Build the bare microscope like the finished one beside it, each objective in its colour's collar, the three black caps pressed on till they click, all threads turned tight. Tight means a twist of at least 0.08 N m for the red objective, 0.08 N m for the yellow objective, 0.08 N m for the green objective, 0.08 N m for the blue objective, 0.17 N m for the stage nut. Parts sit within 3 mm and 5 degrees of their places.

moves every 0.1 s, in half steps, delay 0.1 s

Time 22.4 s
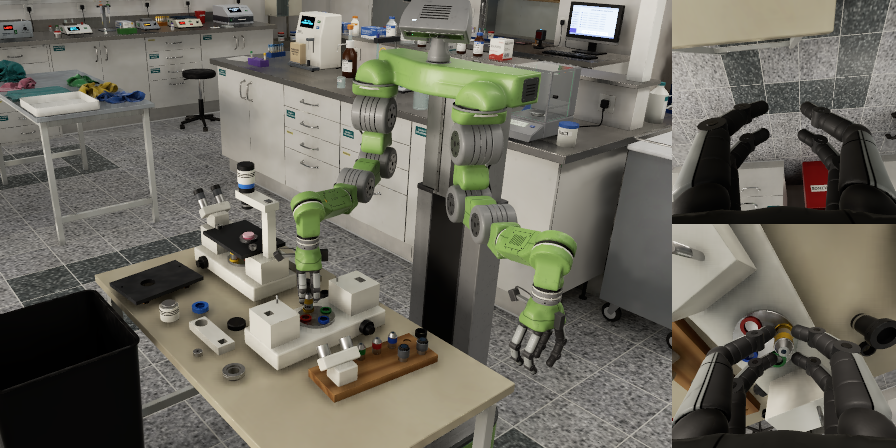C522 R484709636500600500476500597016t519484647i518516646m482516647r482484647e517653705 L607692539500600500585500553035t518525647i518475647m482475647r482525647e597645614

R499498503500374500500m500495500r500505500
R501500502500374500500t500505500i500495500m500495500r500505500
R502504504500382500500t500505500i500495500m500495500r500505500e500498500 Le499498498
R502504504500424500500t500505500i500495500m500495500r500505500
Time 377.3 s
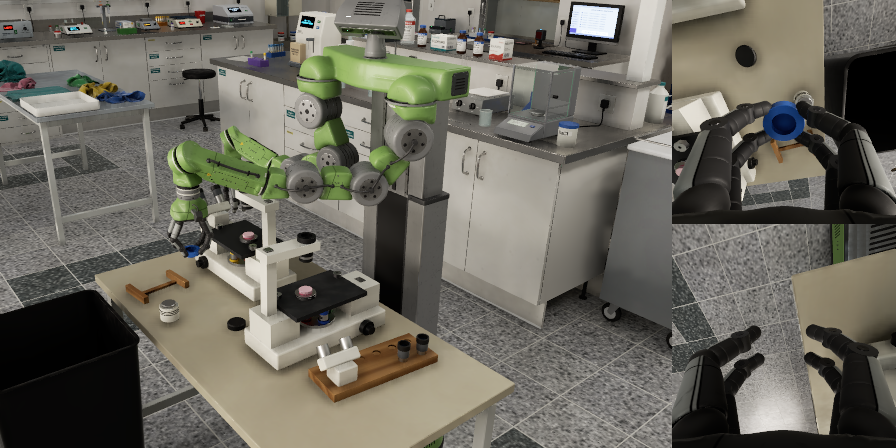C522 R412711805500600500545500411049t519467647i518533646m482533646r482467646e473660759 L405676644497600499414497450025t519520646i518479645m482480646r482520646e480633657

L504410470500456500500
L503448483500474500500
hold
hold
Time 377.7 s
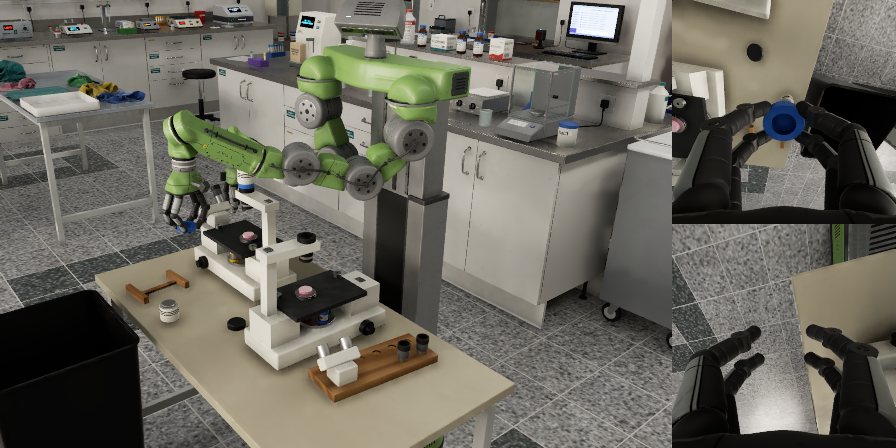C522 R412711805500600500545500411049t519467647i518533646m482533646r482467646e473660759 L405658638497600498434496425025t519520646i518479645m482480646r482520646e478621654

hold
Li501530487m501529487r501471487
L504498500i501530487m501529487r501471487
R502488499e498490501 L504488500i501530487m501529487r501471487e500484500
R502472499e498474501 L504472500i501530487m501529487r501471487e500466500
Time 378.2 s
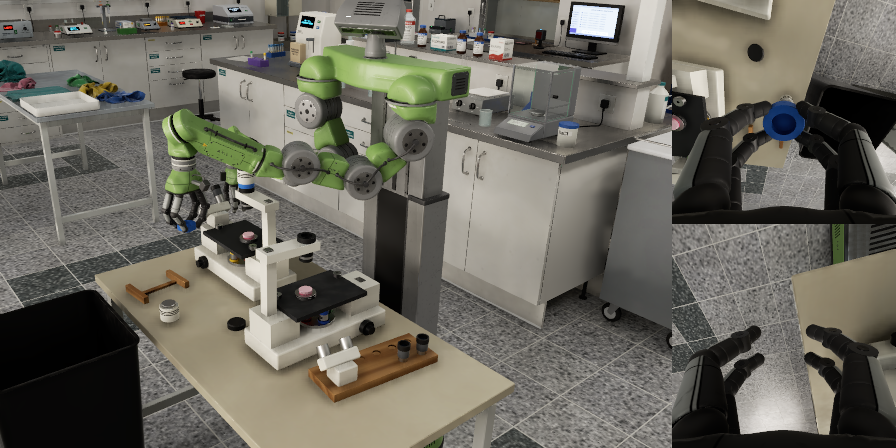C522 R412711805500600500545500411049t519467647i518533646m482533646r482467646e473660759 L405658638497600498434497425025t519520646i518479645m482480646r482520646e478620654

R503454501e498456501 L503454501i501530487m501529487r501471487e499452498
R504446500e498448501 L504446500i501530486m501529486r501471487e497448499
R504446498e498448501 L504446500t498480491i501530486m501529486r501471487e497448499
R504454498e498454501 L504454498i502530486m502529486r502471487e497456499
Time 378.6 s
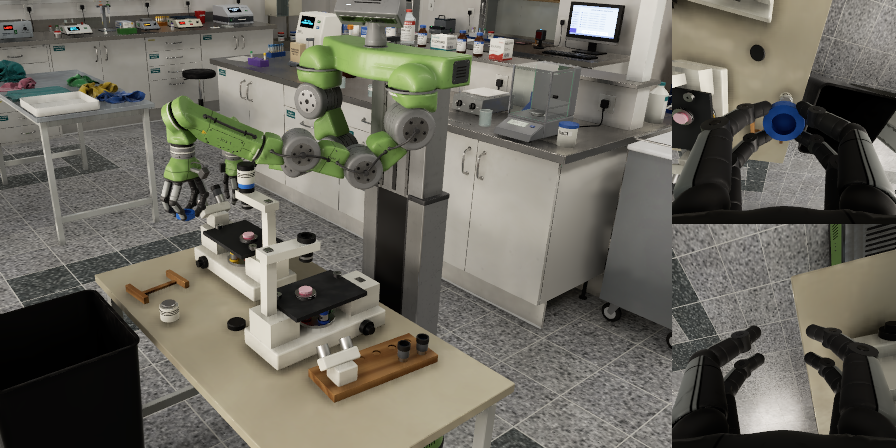C522 R412701805500600500545500411049t519467647i518533646m482533646r482467646e473652759 L405648638497600498434497425025t519520646i518479646m482480646r482520646e478612654

R502468499e498468501 L504470498i502530486m502529486r502471487e497470499
L504486498i502530486m502529486r502471487
Li502530486m502529486r502471487
Li502530486m502529486r502471487
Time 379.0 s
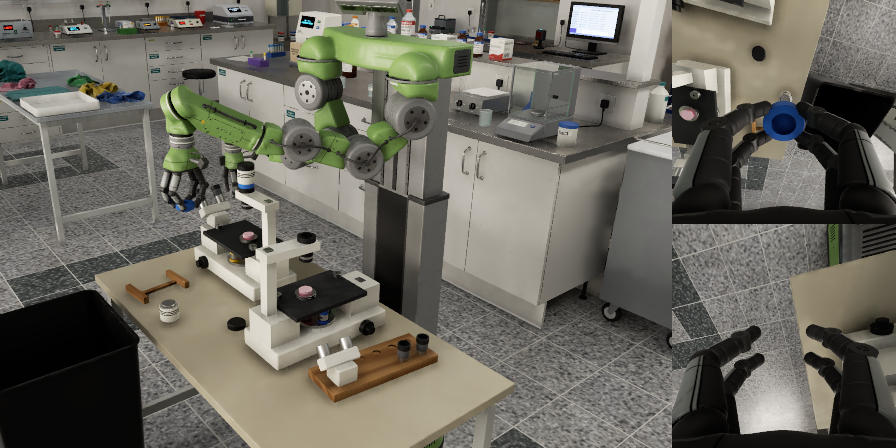C522 R412696805500600500545500411049t519467647i518533646m482533646r482467646e473646759 L405643638497600498434497425025t519520646i518479646m482479646r482520646e478605654

L503496501i502530486m502529486r502471487
Li502530486m502529486r502471487
Li502530486m502529486r502471487 B499501500
Li502529486m502529486r502471487 B494506500
Li502529486m502529486r502471487 B486514500
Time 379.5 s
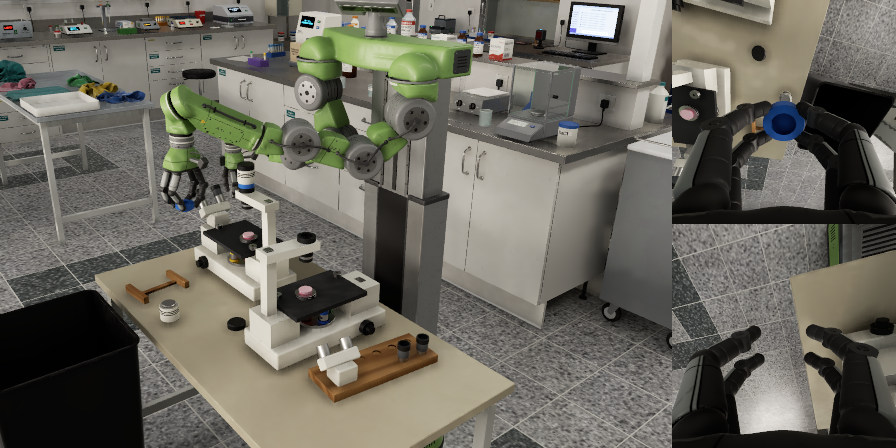C522 R412696805500600500545500411049t519467647i518533646m482533646r482467646e473646759 L405643638497600498434497425025t519520646i518479646m482479646r482520646e478605654

Li502529486m502529486r502471487 B477523500
L516492497501500502500i502529486m502529486r502471487 B469532500
Li502529486m502529486r502471487 B462539499
Li502529486m502529486r502471487 B457544499
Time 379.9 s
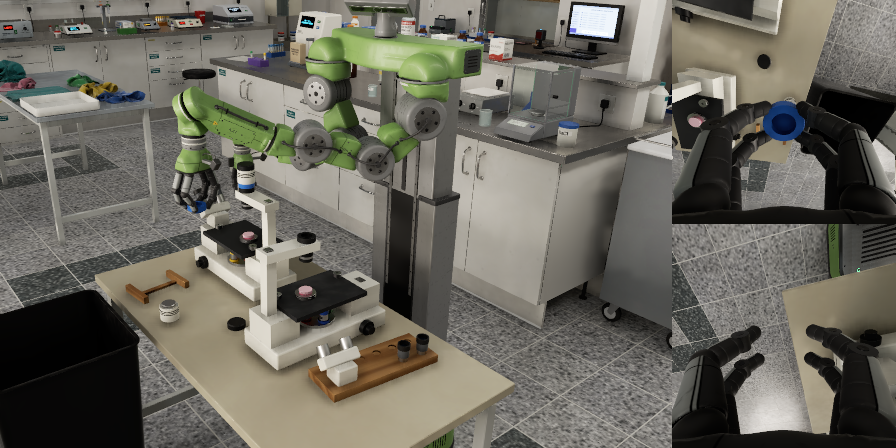C522 R423697804500600500545500411049t519467647i518533646m482533646r482467646e485646757 L415644636498600498434497425025t519520646i518479646m482479646r482520646e491605652

Li502529486m502529486r502471487 B454547500
Li502530486m502529486r502471487 B453549500
Li502530486m502529486r502472487 B453548500
Li502530486m502529486r502472487 B455546499
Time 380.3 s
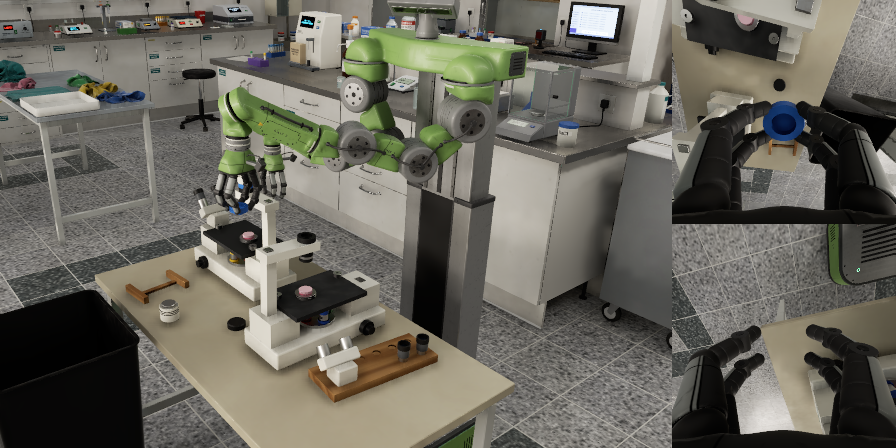C522 R450696800500600500545500411049t519467647i518533646m482533646r482467646e511646754 L443643633497600498434497425025t519520646i518479646m482479646r482520646e516605649

Li502530486m502529486r502471487 B459542500
Li502530486m502529486r502471487 B464537500
Li502530486m502529486r502472487 B471529500
Li502530486m502529486r502472487 B479521500
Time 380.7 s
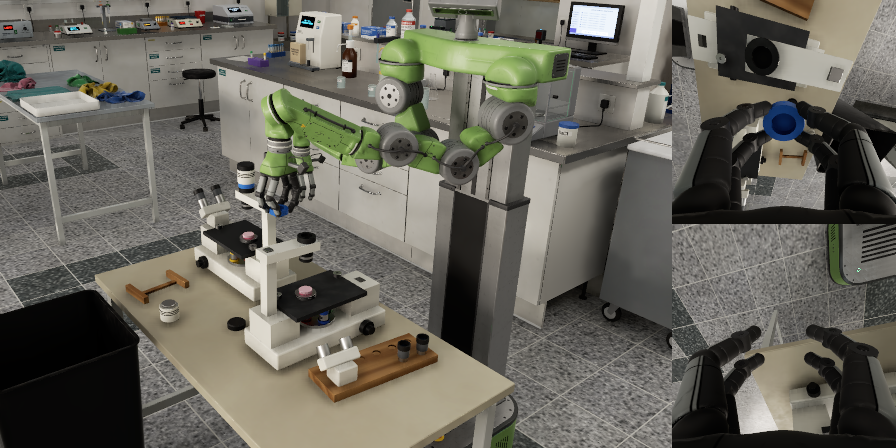C522 R475696797499600500545500411049t519467647i518533646m482533646r482467646e535646751 L468643629497600498434497425025t519520646i518479646m482479646r482520646e541605646

Li502530486m502529486r502472487 B488512500
Li502530486m502529486r502472487
Li502530486m502529486r502472487
Li502530486m502529486r502472487
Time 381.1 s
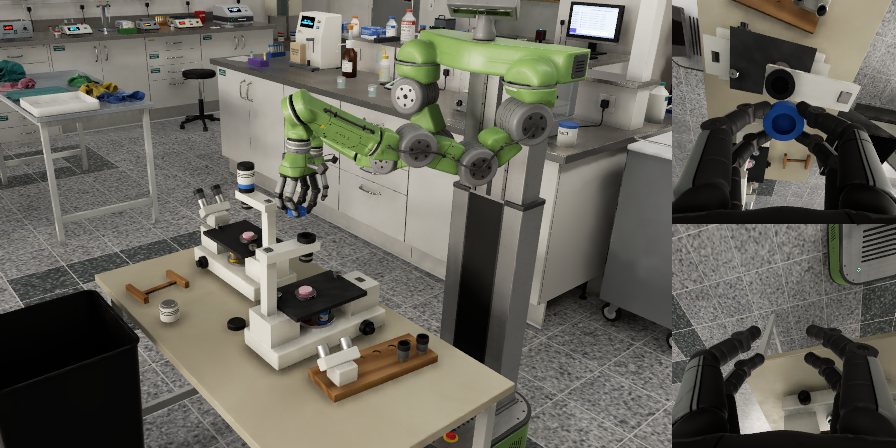C522 R484696796499600500545500411049t519467647i518533646m482533646r482467646e544646750 L477643628497600498434496425025t519520646i518479646m482479646r482520645e549605644

Li502530486m502529487r502472488
L509496500i502530486m502529487r502472488
Li502530486m502529487r502472488
Li502530486m502529486r503472487
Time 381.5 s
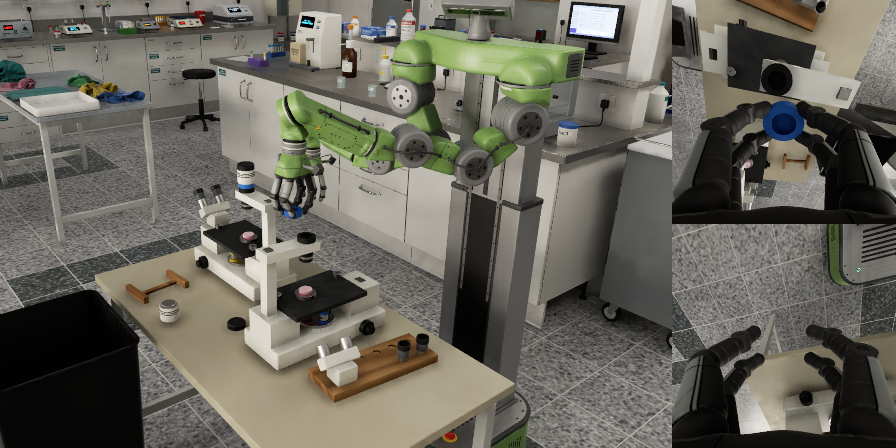C522 R482697796500600500545500411049t519467647i518533646m482533646r482467646e543646750 L475643629497600498434497425025t519520646i518479646m482480646r482520646e549605645

Li502530486m503529486r503472487
Li503530486m503529487r503472488
Li503530486m503529487r503472488
L504500500i503530486m503529487r503472488
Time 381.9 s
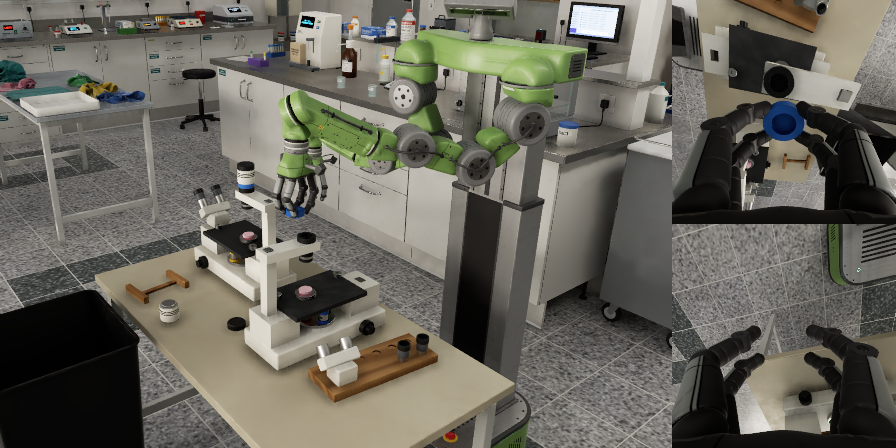C522 R483696796500600500545500411049t519467647i518533646m482533646r482467646e543646750 L475643629497600498434497425025t519520646i518479646m482480646r482520646e549605645

L520508495500492500500i503530486m503529487r503472488
L532518492501486502500i503530486m503529487r503472488
L527516492501488502500i503530486m503529487r503472488
Li503530486m503529487r503472488
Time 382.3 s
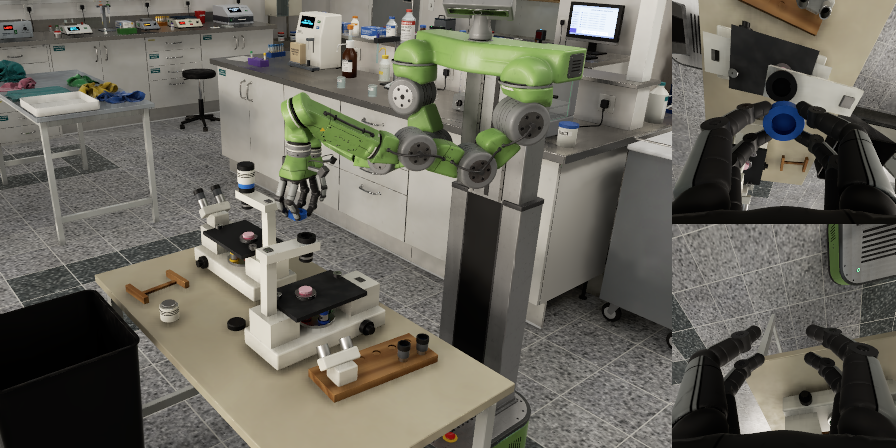C522 R483696796500600500545500411049t519467647i518533646m482533646r482467646e544646750 L478645628497600498438497422025t519520646i518479646m482479646r482520646e551608645

Li503530486m503529487r503472488
Li503530486m503529487r503472488
L503500501i503530486m503529487r503472488
L511506495i503530486m503529487r503472488
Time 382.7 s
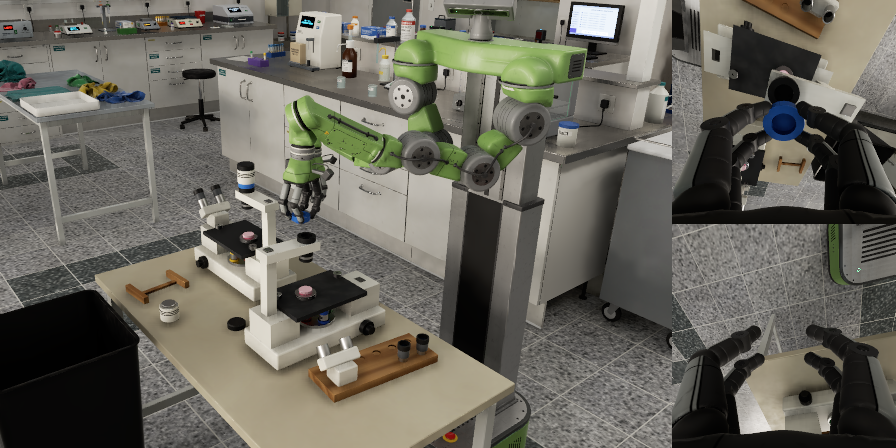C522 R483696796500600500545500411049t519467647i518533646m482533646r482467646e543646750 L479646628497600498440497420025t519520646i518479646m482479646r482520646e552610644

L518512487i503530486m503529487r503472488
L523516483i503530486m503529487r503472488e513510494
Re498498501 L522516486i503530486m503529487r503472488e515506495
L514518492i503530486m503529487r503472488e510506498
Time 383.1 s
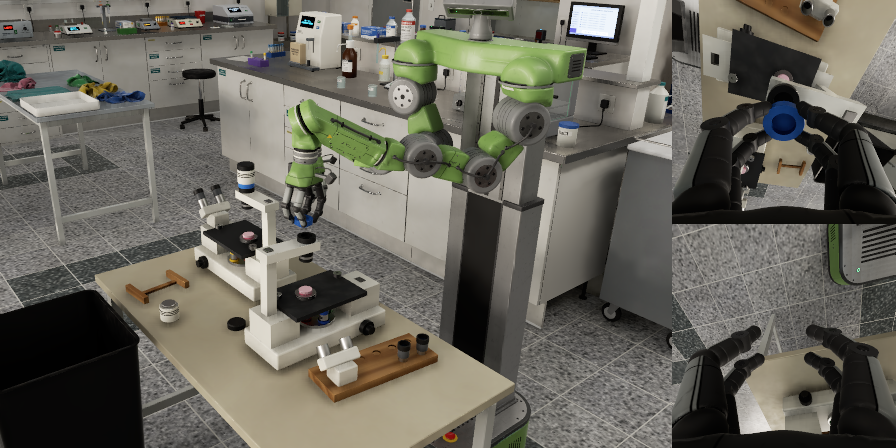C522 R483696796500600500545500411049t519467647i518533646m482533646r482467646e544646750 L481648626497600498440497420025t519520646i518479646m482479646r482520646e554612644

L507520497i503530486m503529487r503472488e502508499
L504516498i503530486m503529487r503472488
L503514501i503530486m503529487r503472488
L502512499i503530486m503529487r503472488
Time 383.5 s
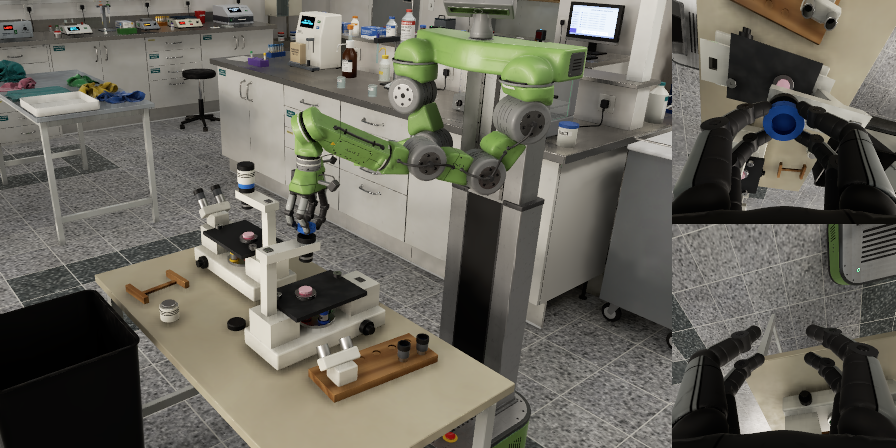C522 R483696796500600500545500411049t519467647i518533646m482533646r482467646e543646750 L483653625497600498440497420025t519520646i518479646m482479646r482520646e556613643

L504514498i503530486m503529487r503472488
L504512498i503530486m503529487r503472488
L504514498i503530486m503529487r503472488
L504514498i503530486m503529487r503472488
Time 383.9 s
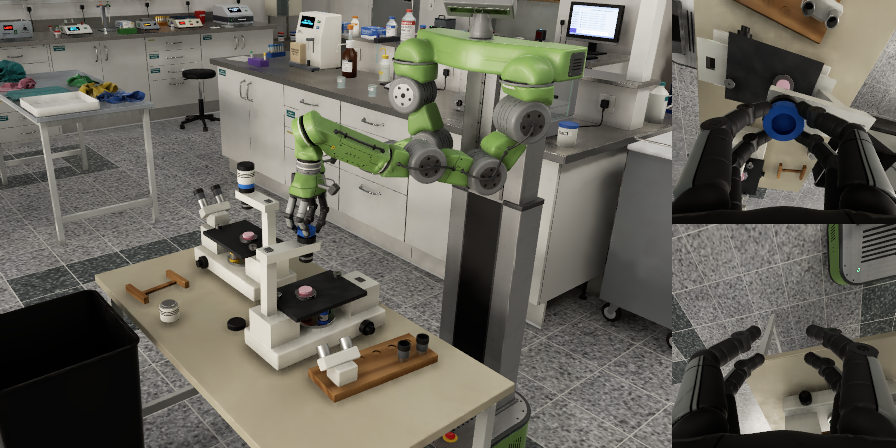C522 R483696796500600500545500411049t519467647i518533646m482533646r482467646e544645750 L483654625496600498440496420025t519520646i518479646m482479646r482520646e556615643

Li503530486m503529487r503472488
Li503530486m503529487r503472488
Li503530486m503529487r503472488
Li503530486m503529487r503472488
L502504499i503530486m503529487r503472488
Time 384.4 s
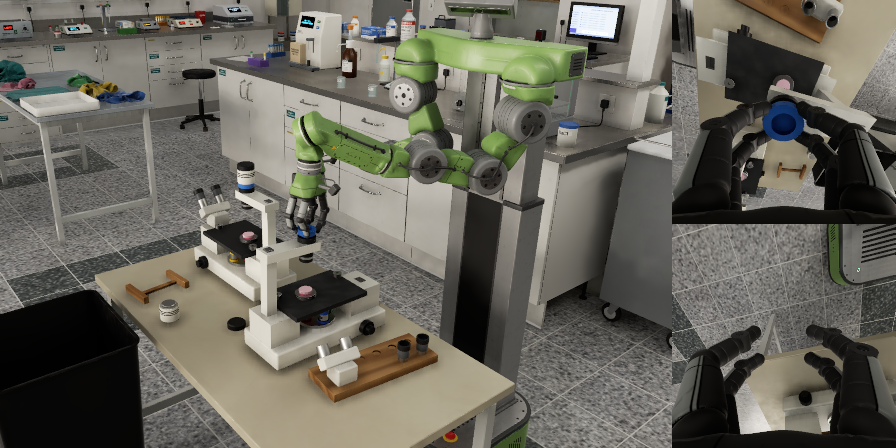C522 R483696796500600500545500411049t519467647i518533646m482533646r482467646e543646750 L483655625496600499440496420025t519520646i518479646m482479646r482520645e557616643

L504494498i503530486m503529487r503472488
L504494498i503530486m503529487r504472488
Li503530486m503529487r504472488
L504498500500496500500i503530486m504529487r504472488
